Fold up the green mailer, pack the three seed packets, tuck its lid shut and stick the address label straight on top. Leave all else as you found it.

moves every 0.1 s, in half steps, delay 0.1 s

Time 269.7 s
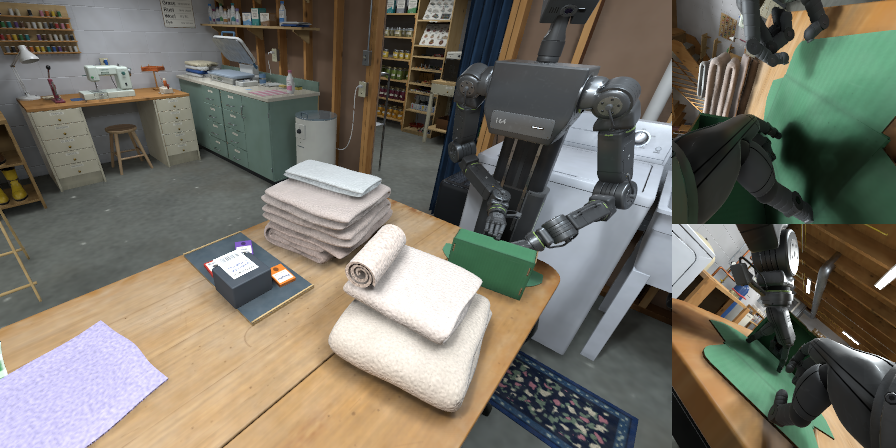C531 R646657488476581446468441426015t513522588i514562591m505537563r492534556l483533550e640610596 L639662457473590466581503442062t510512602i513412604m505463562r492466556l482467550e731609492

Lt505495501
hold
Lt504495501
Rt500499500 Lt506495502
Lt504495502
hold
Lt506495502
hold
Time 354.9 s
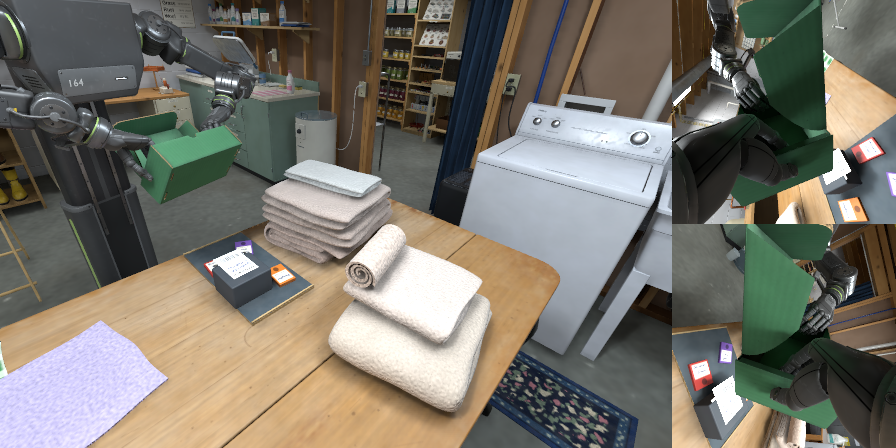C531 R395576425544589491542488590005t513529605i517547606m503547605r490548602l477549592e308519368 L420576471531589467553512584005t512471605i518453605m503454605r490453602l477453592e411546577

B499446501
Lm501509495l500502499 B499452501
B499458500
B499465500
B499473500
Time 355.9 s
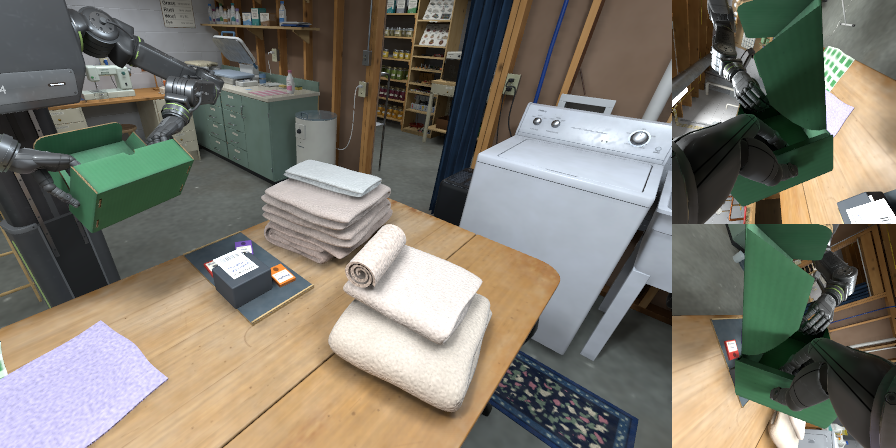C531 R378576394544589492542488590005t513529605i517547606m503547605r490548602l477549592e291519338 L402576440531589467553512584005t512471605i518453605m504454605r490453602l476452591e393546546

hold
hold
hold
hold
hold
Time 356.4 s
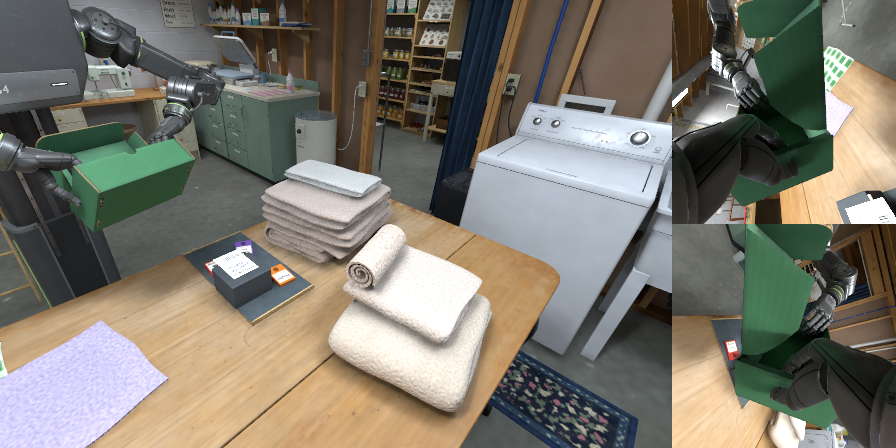C531 R378576395544589492542488590005t513529605i517547606m503547605r490548602l477549592e291519338 L403576441531589467553512584005t512471605i518453605m504454605r490453602l476452591e393546546

hold
R498500502 L498500502
R498510502e502512500 L498510500e500512498
R498524500e502526500 L498524500e502526498
R498542500e502544500 L498540500e502544498
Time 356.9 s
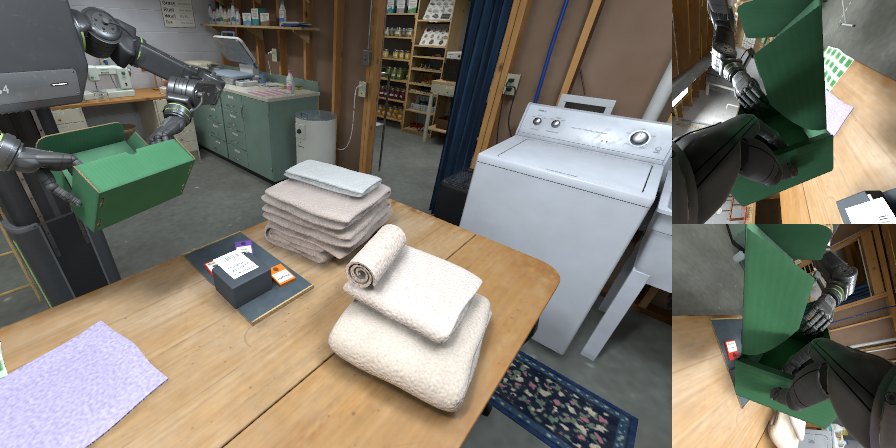C531 R378576395544589491542488590005t513529605i517547606m503547605r490548602l477549592e291519338 L403576441531589467553512584005t512471605i518453605m504454605r490453602l476452591e393546546

R498556500e502556500 L498556502e500556500
R498568502e502564502 L498568502e498564500
R498570502e502566502 L498570502e498566498
R496568503e502566502 L496568503i499507497m500508496l501502499e498566498
R496562501e500564500 L496562501e500564498
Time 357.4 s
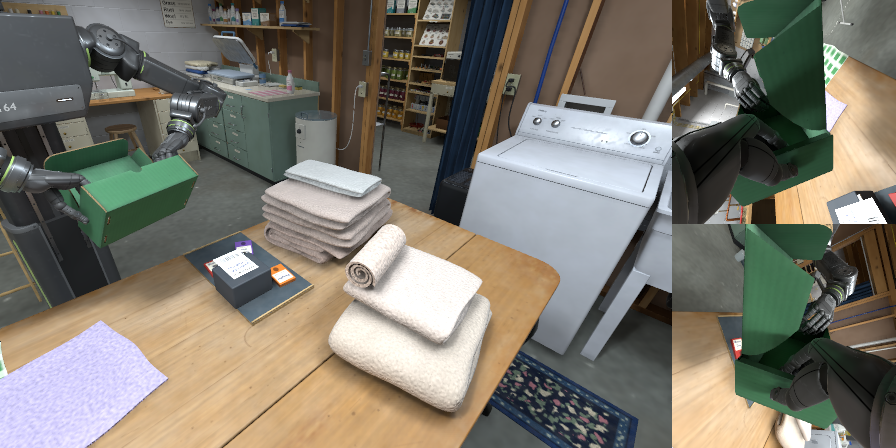C531 R378587395544589491542488590005t513529605i517546606m503547605r490548602l477549592e291529338 L403587441531589467553512584005t512471605i518453605m504454605r490453602l476452591e393556546

R496562501e500564500 L496562501e500564498
R498562500e500564500 L498562500e500562498
R498558500e502560500 L498558500e500560498
R498556502e502558500 L498556502e500558498
R498554502e502558500 L498554502e500558500
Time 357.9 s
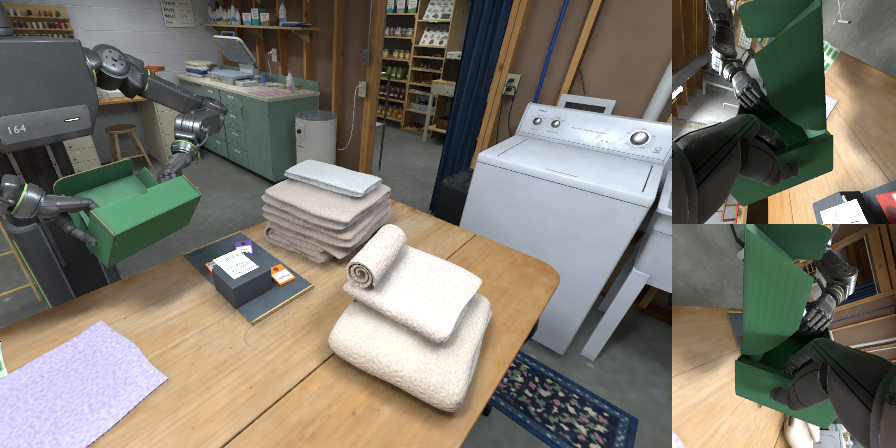C531 R378600395544589492542488590005t513529605i517546606m503547605r490548602l477549592e291542338 L403600441531589467553512584005t512471605i517454605m504454605r490453602l477452591e393569546

R498556502e502558500 L498556502e502558500
R498552500e500558500 L498552500e502558498
R498540500e500550500 L498540500e504552497
R498524500 L498524500
hold
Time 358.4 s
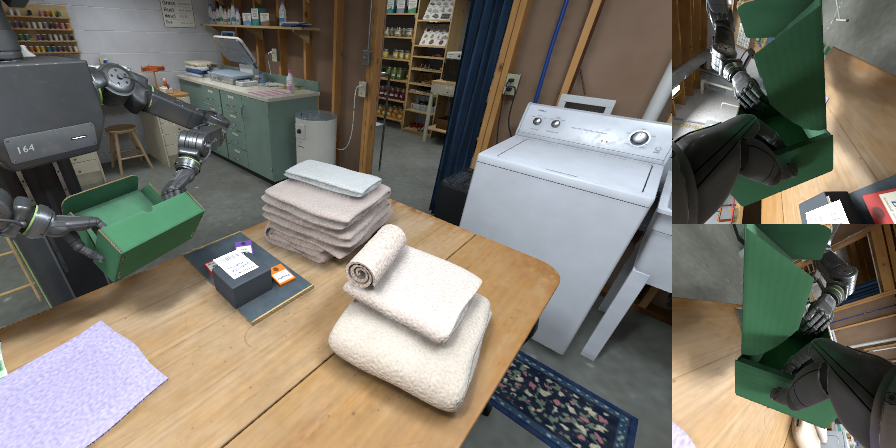C531 R378611395544589491542488590005t513529605i517546606m503547605r490548602l477549592e291553338 L403611441531589467553512584005t512471605i517454605m504454605r490453602l477452591e393580546

hold
hold
R494510501506500511500 L494510501504500511500
R490520500513500524500 L490520502511498524500m500509495l500501500
R488530500518500533500 L486530503516498534500
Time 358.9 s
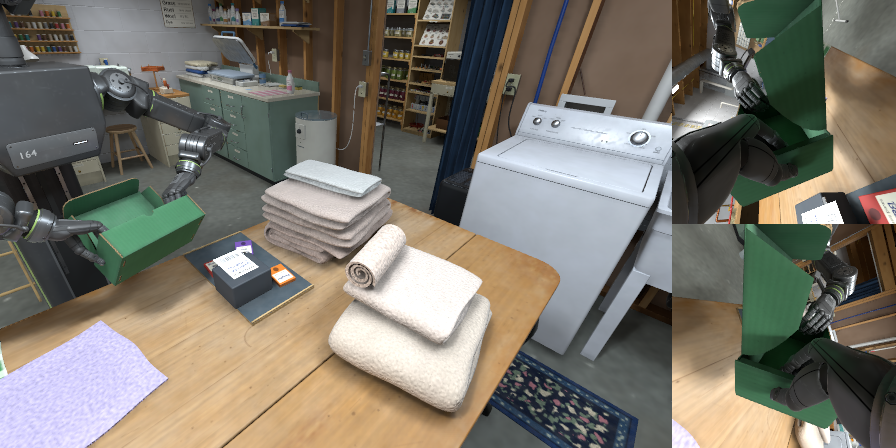C531 R377613395542590493542488590005t513529605i517546606m503547605r490548602l477548592e291555338 L402613441529590468553513584005t512471605i517454605m504454605r490453602l477452591e393582546

R486536501522500539500 L484536501520498539500
R486538501522498539500 L482538503520498539500
R484540501522498539500 L480540504520498541500
R484542501522498539500 L480542504520498541500
R484544501522500541500 L480546504520498541500
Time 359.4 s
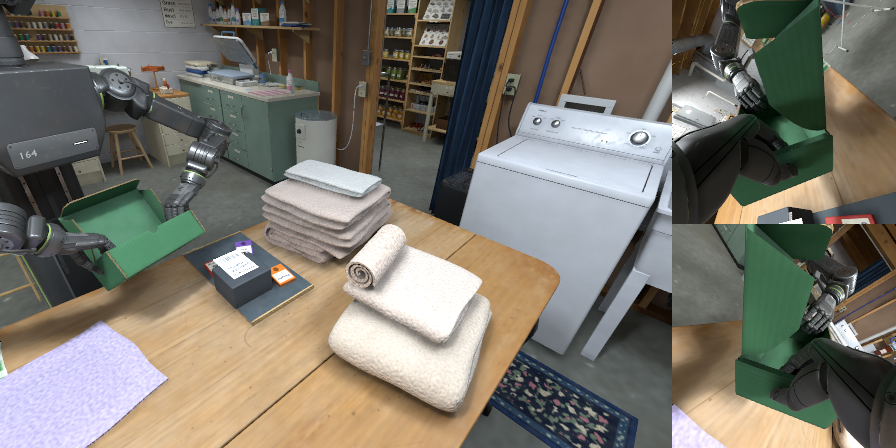C531 R374620395518598506545487589005t513529605i517546606m503547605r490548602l477548592e296556338 L398620441504598481548515586005t512471605i517453605m502454605r490453602l476452591e395585541

R482548503522500541500 L480548504522498541500
R482548503522500541500 L480550504522498539500
R482552503520500539500 L480552504522498539500
R480556504520500539500 L478556504520498539500
R480566504520500539500e540540519 L478566504520498539500
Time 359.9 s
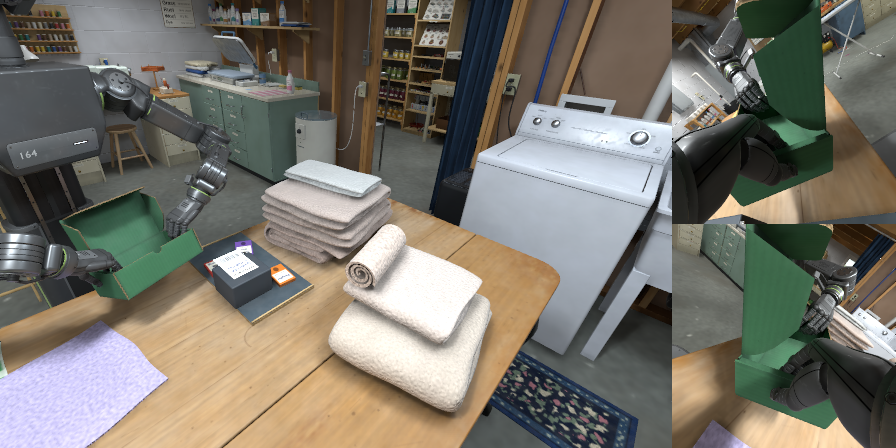C531 R370630396490597520547487587005t513529605i517546606m503547605r490548602l477548592e302562340 L394630442477597495543515589005t512471605i517453605m502454605r490453602l476452591e395589535

R481576506519500537500e545546524 L477576506519498537500
R484586503515500528500 L481586506515498528500
R488588502510500519500 L487588505509498517500
R492578501 L492576501
R496562503 L496562503
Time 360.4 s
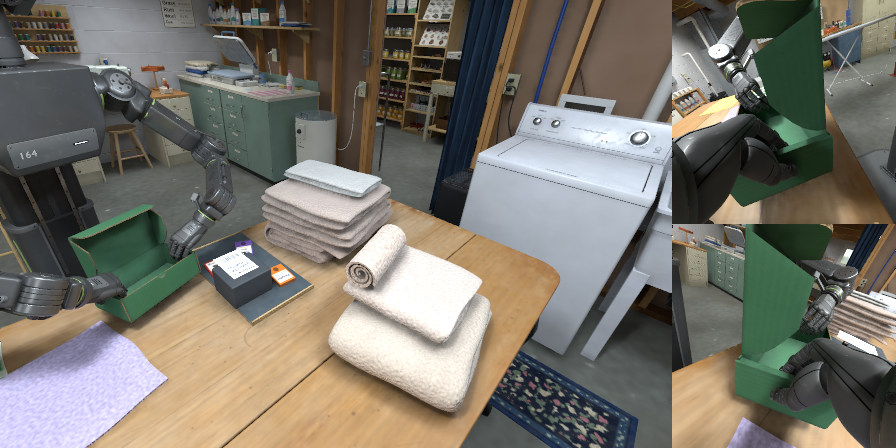C531 R367646397470591530549488586005t513529605i517546605m503547605r490548602l477548592e309571345 L390646443458590505540514591005t512471605i517453605m502454605r490453602l476452591e392595529

R496538503 L496538501500500500500
L498520502
R498506500
hold
hold
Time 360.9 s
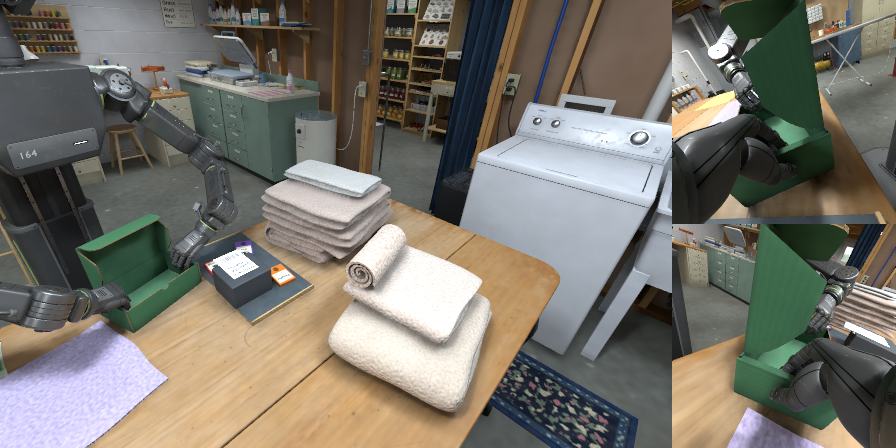C531 R366652397469590530550488586005t513529605i517546605m503547605r490548602l476548592e311576347 L390652443457590505540514591005t512471605i517454605m502454605r490453602l476452591e391598526

hold
Rt500508498i500496499m500497499r500499500l501499500 L498502500500500500500t501490497i500503499m501505498r500501500l500501500
Rt500499500i500499500m500499500r500499500l500499500 Lt500501500i500501500m500501500r500501500l500501500
Ri500501500m500501500r500501500l500501500 Li500499500m500499500r500499500l500499500
Rt500498500i500502500m500502500r500502500l500502500 Lt500501500i500498500m500498500r500498500l500498500
Rt500498500i500502500m500503500r500503500 Lt500501500i500497500m500497500r500497500
Rt500498500i500503500m500503500r500504500l500503500 Lt500502500i500497500m500497500r500496500l500496500
Rt500493500i500509500m500508500r500508500l500508500 Lt500507499i500492500m500491499r500492500l499491500
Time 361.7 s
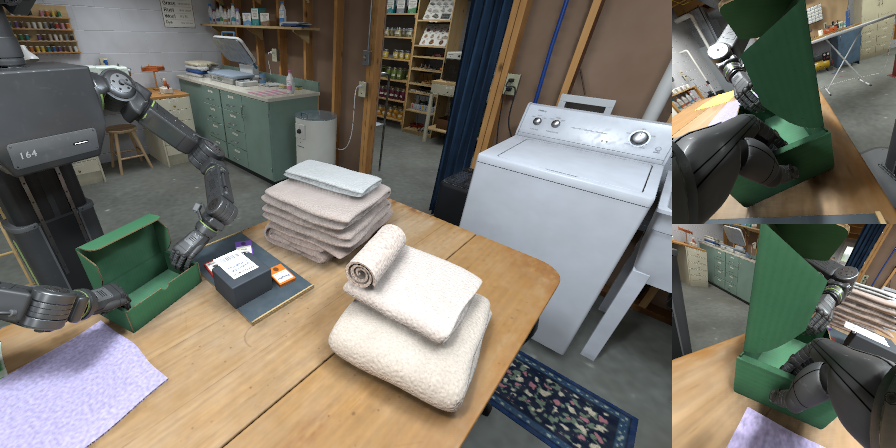C531 R366652397469590530550488586010t513527605i518549606m503549605r490550602l477550592e310576347 L390652443457590505540514591009t512473605i517451605m502452606r490451602l476450592e391598526

Ri500510500m500508500r500508500 Lt500508499i500491500m500490499r500492500l500491500
Rm500507500l501507500 Lt501506499m501492500r500493500l501492500
Rl500505499 Lt501502500
hold
hold
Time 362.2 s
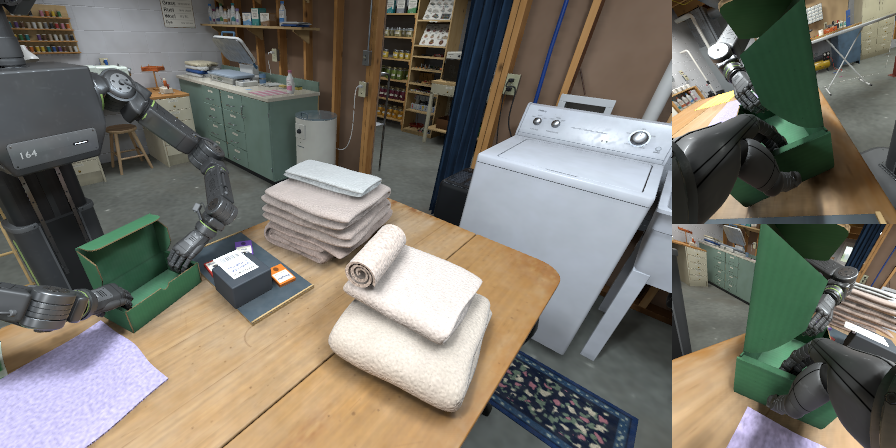C531 R366652397470590530550488586026t512520605i518559606m503558605r490559602l477560592e310576347 L390652443457590505540514591027t513481604i518442605m503441605r490441602l476440592e391598526

hold
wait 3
R504494499495500493500 L504492499500498492500
R513484493483502483500 L511482496498494476500
R520474488473504475500 L519472492497492462500
R524466485467508467500e485450476 L525466491495488454500
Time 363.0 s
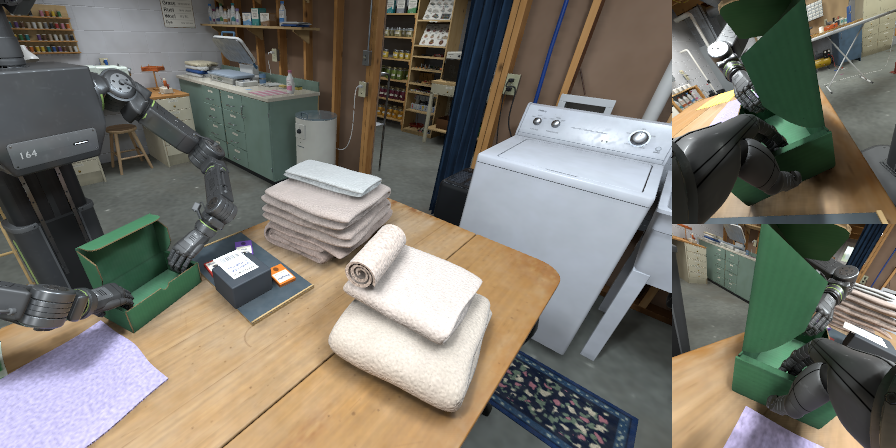C531 R367652396472592528550489586027t513520605i518559606m503559605r490559602l477561591e310575347 L391652443460592505540512591027t513480605i518441605m503441605r490441602l477439592e391598527

R524462485468516469500 L525462493496482456500
R517458485472526473500 L522458496497472462500
R512458486478536480500 L516458499498462470500
R504462489483544485500 L513462502500456478500
R501470496486548490500 L507470503501452482500
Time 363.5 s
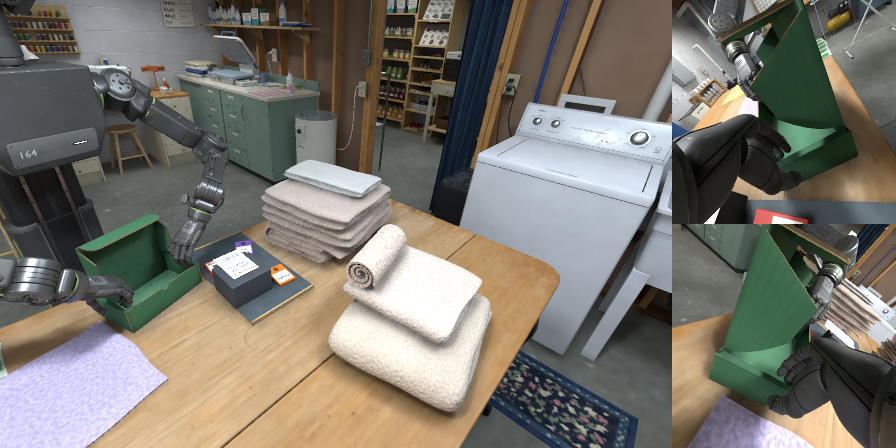C531 R372645392492599510559497581027t513520605i518559606m503559605r490559602l477561591e306565342 L396645442487599500529504596027t513480605i518441605m503441605r490441602l477439592e392593534

R498480500491548494500 L503482504501450486500
R499488504491550496500 L498490502502450489500
R497492505491550498500 L496494501504448491500
R499502504491546498500 L496502501504454491500
R500516502493536497500 L496516499503464493500
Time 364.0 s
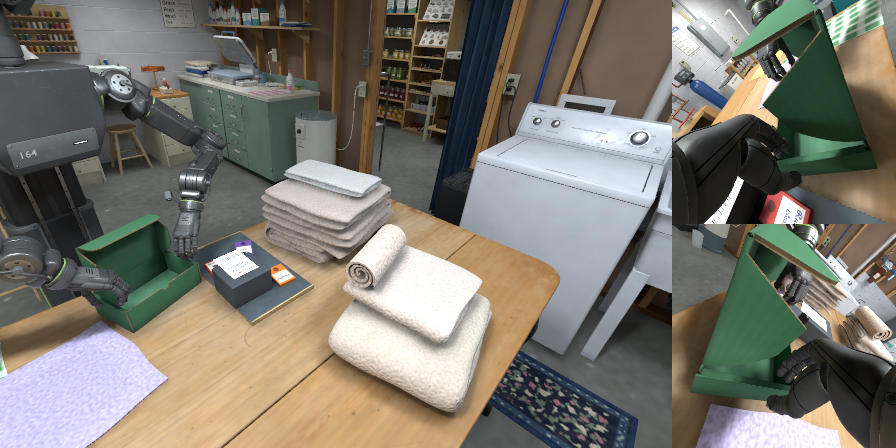C531 R372641392498600503581500558027t513520605i518559606m503559605r490559602l477561591e301561340 L397641442497600499496501600027t513480605i518441605m503441605r490441602l477439592e388594539

R500524500495524497500 L498526500501478496500
R498526498 L499526504
R496522499 L499522506500496498500
R493522497 L498522509
R493524497 L498524509
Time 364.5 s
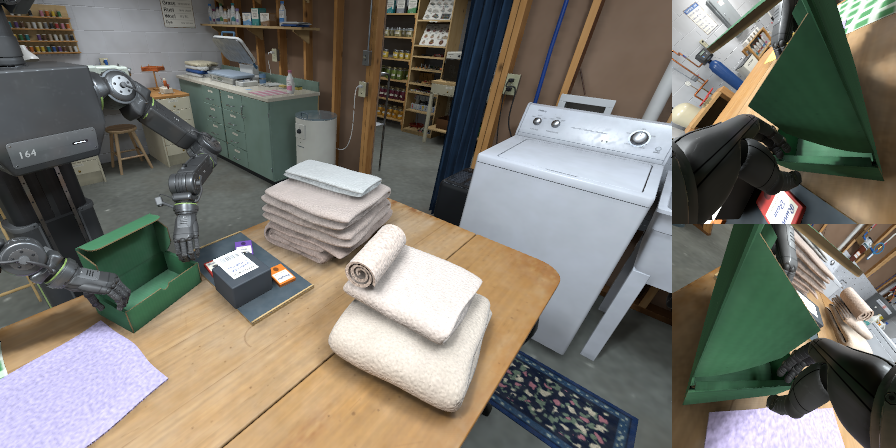C531 R373644392501600500590499544027t513520605i518559606m503559604r490559602l477561591e298567341 L397644442500600499480501598027t513480605i518441605m503441604r490441602l477439592e384597539

Rm500500503
R493522495 L500524508m500501503
Lm500502503
Rm500500505 Lm500502504
L499522506m500503504
